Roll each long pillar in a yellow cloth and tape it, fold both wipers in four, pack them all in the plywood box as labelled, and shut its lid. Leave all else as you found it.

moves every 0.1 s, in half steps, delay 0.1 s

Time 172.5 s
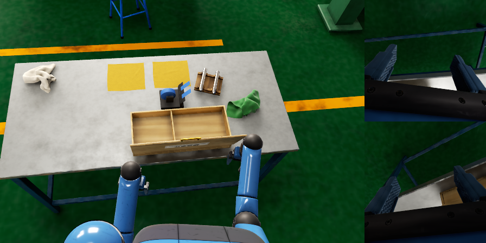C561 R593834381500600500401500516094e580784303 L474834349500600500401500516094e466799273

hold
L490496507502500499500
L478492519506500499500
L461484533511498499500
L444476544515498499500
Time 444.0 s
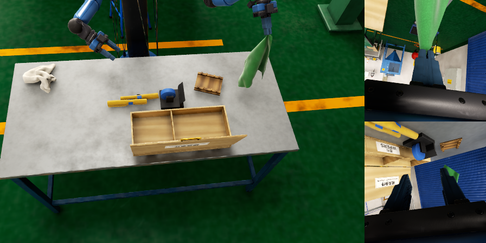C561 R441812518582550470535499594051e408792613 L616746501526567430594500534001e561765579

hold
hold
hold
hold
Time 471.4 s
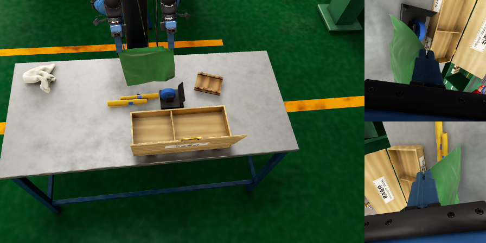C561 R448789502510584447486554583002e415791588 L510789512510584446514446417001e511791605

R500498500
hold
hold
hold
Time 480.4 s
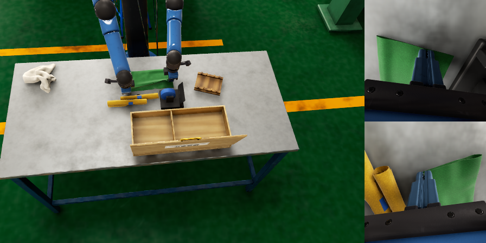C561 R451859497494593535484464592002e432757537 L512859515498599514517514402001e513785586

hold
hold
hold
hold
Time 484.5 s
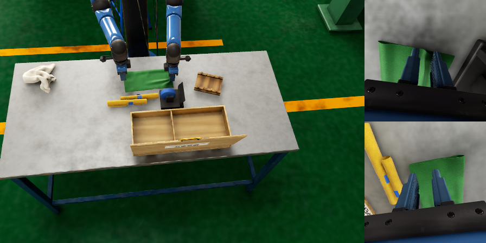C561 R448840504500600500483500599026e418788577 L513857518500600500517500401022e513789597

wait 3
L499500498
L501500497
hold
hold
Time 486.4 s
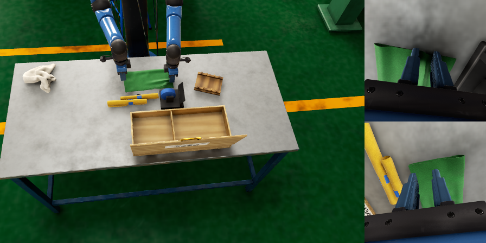C561 R448840504500600500483500599026e418788577 L513860518500600500517500401022e513789597

hold
hold
hold
L501498502500500500494
hold
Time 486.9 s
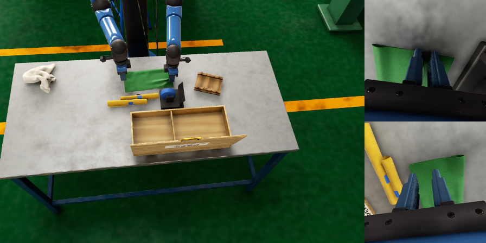C561 R448840504500600500483500599026e418788577 L513860517500600500517500401008e513789597

hold
L500502500
L500500500500500500497
L500500500
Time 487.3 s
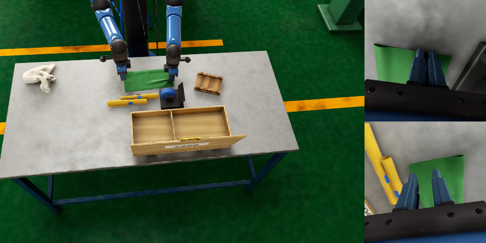C561 R448840504500600500483500599026e418788577 L513860518500600499517500401002e513789597

L500502500500500500505
L500500500
L500500500500500500495
hold
hold
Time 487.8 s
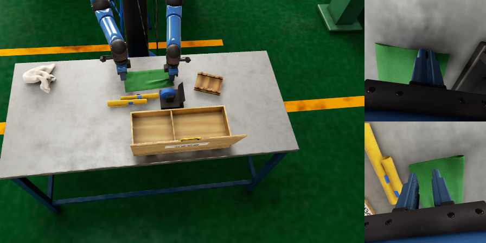C561 R448840504500600500483500599026e418788577 L513860518500600500517500401005e513789597

hold
hold
hold
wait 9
L500494500497500499500
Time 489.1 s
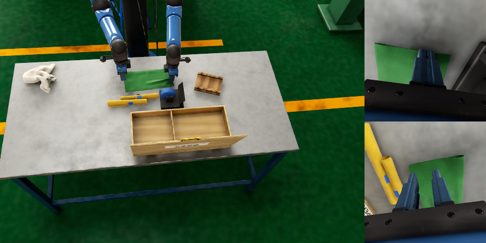C561 R448840504500600500483500599026e418788577 L513860517500600500517500401002e513789597

L501490502493500499500
L499486503487500498500
L499480503485500497500
L498480505482500496500
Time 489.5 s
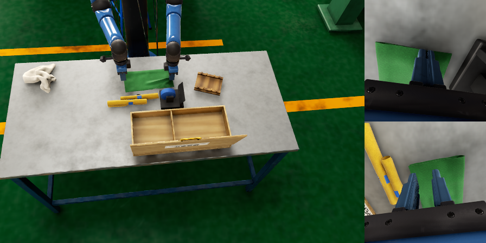C561 R448840504500600500483500599026e418788577 L513857518501600491517491402002e513790602

L499480507478500498500
L498482508478500496500
L499484510478500496500
L498488508480500497500
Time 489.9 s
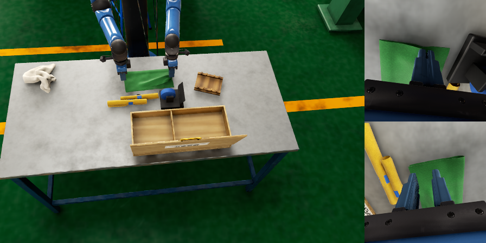C561 R448840504500600500483500599026e418788577 L513853520504597475517475405002e512792614

L499492507486500499500
L500496504
L500498500497500499500
hold
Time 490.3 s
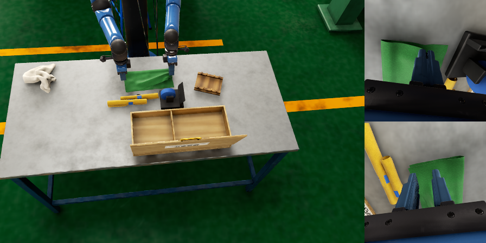C561 R448840504500600500483500599026e418788577 L513852521505595469516469406002e513793619

L500500500
hold
hold
R504500498500498496503
R506504494503496489506
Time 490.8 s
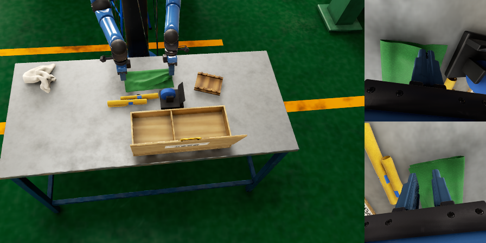C561 R448840504501600500483500598026e418788577 L513852521505595469516469406002e513793619

R510506493504496482500
R513508491505494477509
R513508491505492477500
R512506489505494475504
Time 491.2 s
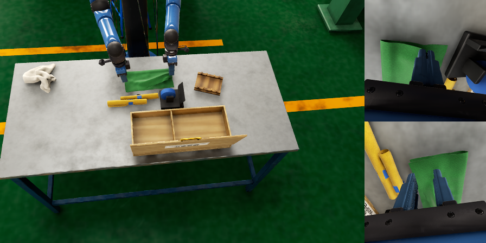C561 R450842502515599504479499598035e416787575 L513852521505595469516469406002e513793619

R513506491506494474500
R515506490506492474503
R515506490505492477500
R513506491505494477500
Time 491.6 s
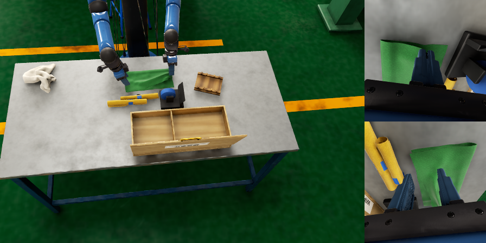C561 R453843499533594510473499596042e415786571 L513852521505595469516469406002e513793619

R510504493505496479500
R507502496503496485500
hold
R502500499499500498503
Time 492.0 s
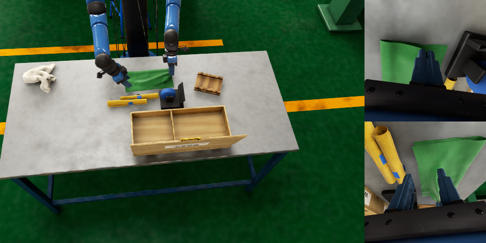C561 R455845498545588514469500595042e414784568 L513852520505595469516469406002e513793619

R500498500500500500500
hold
R500500500
hold
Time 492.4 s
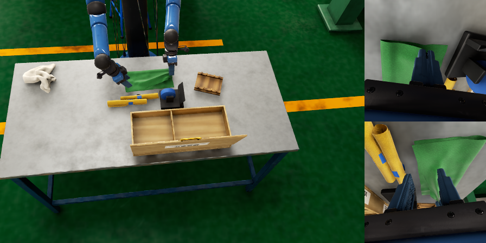C561 R455844498545588515469500595045e414784568 L513852521505595469516469406002e513793619

hold
hold
hold
L500500500501500506500
L500502500502502512500
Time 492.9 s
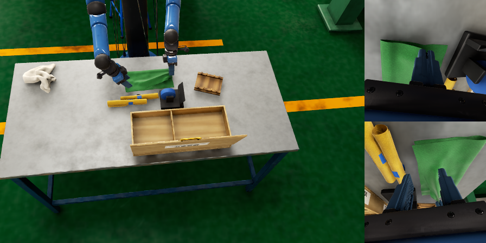C561 R455844498545588514469500595045e414784568 L513852521503595469517469406002e513793618

L500502500502506520500
L500500500501506527500
L499500498502506529500
L499500498502506529500
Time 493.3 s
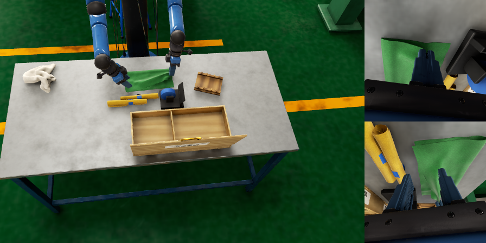C561 R455844498545588514469500595045e414784568 L513852520485594471518474405002e513792617

L498498501502506529500
L498498501502508529500
L500498500502508529500
L500498500505506529500
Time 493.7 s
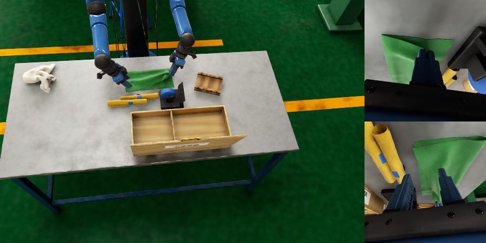C561 R455844498545588514469500595045e414784568 L512852520463589474518479404002e515792613

L500498500505506529500
L500498500502506529500
L500498500501506522500
L500498500501504515500
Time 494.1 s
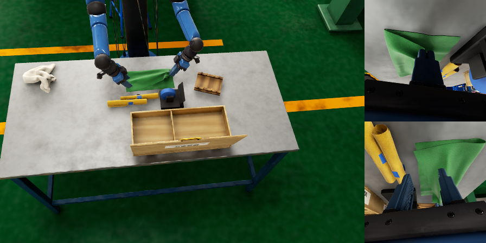C561 R455845498545588514469500595045e414784568 L512852520444580477517485403002e518791608

L500498500502502508500
hold
hold
hold
hold
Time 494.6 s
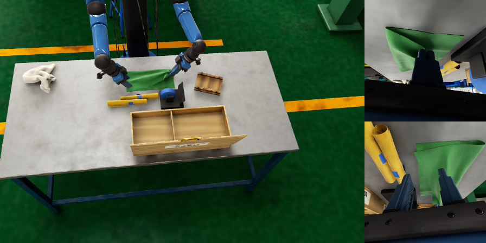C561 R455845498545588514469500595045e414784568 L512852520441578479517486402002e519791606

R513500507
R525500513501502497497
R539502522502504495500
R547502529502506495500
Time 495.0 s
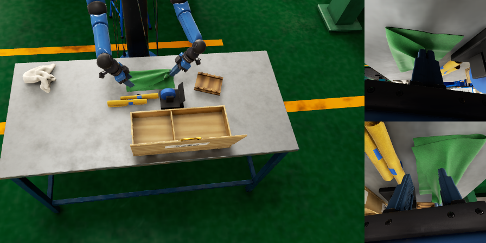C561 R461845501547587514471500596045e415785570 L512852520441578479517486402002e519791606

R553502530502506495500
R554500528501506493496
R555502530501506493500
R555502530501506493500
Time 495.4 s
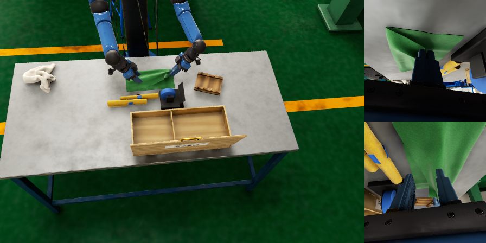C561 R472845507551585513475500597038e417787575 L512852520441578479517486402002e519791606

R553502530502506495500
R552502529502506495497
R554500528501506493500
R552500529502506492500
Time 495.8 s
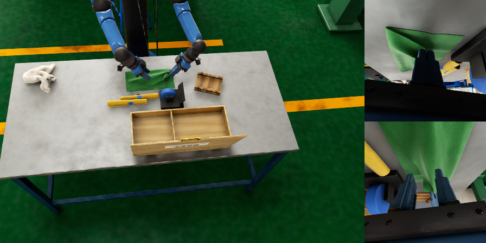C561 R484846514555583511480500598035e418788579 L512852520441578479517486402002e519791606

R540502524502506495500
R529500516501504497500
R515500508501502497500
R504500503
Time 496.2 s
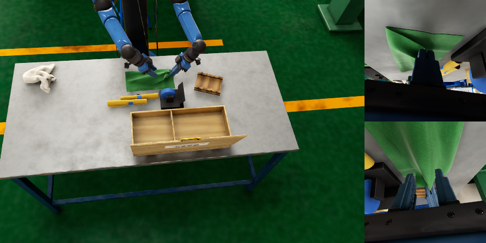C561 R491846517558581510483500599035e419789581 L512852520441578479517486402002e519791606

hold
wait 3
R500500500
hold
hold
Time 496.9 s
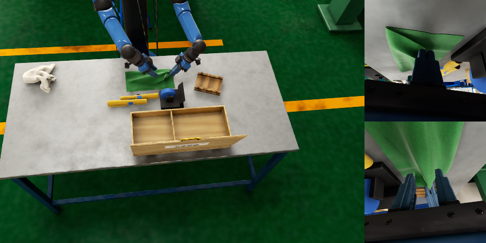C561 R491846517558581510483500599035e419789581 L512852520441578479517486402002e519791606

R506500499
R512502501
R518504504
R523508505
R525510505
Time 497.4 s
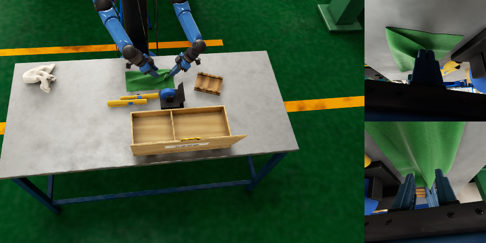C561 R494847518558581510483500599035e421788580 L512852520441578479517486402002e519791606

R521512505
R518514504
R517516502
R514516501
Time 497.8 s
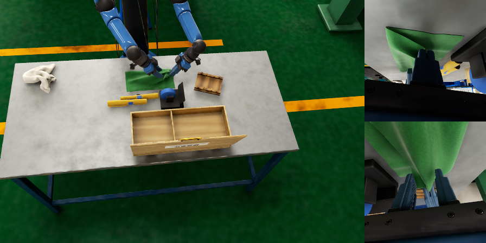C561 R499850519558581510483500599035e423787579 L512852520441578479517486402002e519791606

R508512502
R504506503
R501502502500500500497
R500500500
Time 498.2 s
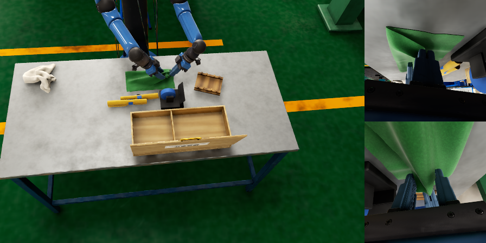C561 R500852519558581510483500599035e424787578 L512852520441578479517486402002e519791606

hold
hold
hold
hold
R500498500500500500490
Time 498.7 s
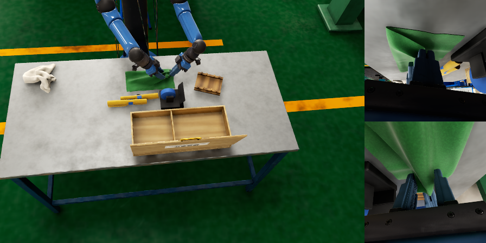C561 R500852519558581510483500599032e424787578 L512852520441578479517486402002e519791606

R500498500500500500490
R500500500500500500490
R498500501500500500490
R498500501500500500490
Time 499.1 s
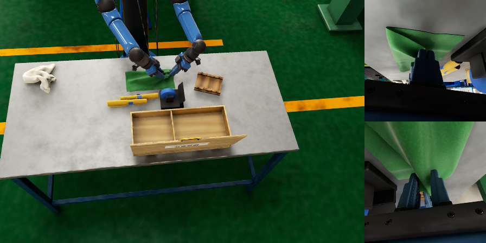C561 R500852519558581510483500599022e424787578 L512852520441578479517486402002e519791606

hold
R501500502500500500493
R501498502500500500494
R500498500
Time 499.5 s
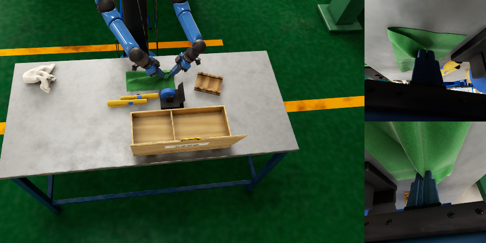C561 R500852519558581510483500599003e424787578 L512852520441578479517486402002e519791606

R500500500
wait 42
L501500502500500500522
hold
hold
hold
hold
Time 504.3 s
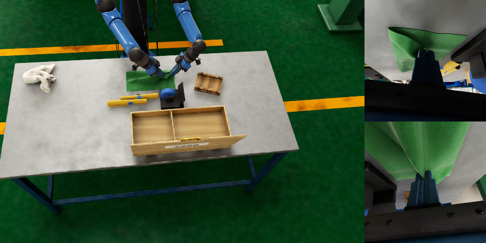C561 R500852519558581510483500599003e424787578 L512852520441578479517486402007e519791606

hold
hold
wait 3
L502496499
R500500500499500503500 L504490500499500503500
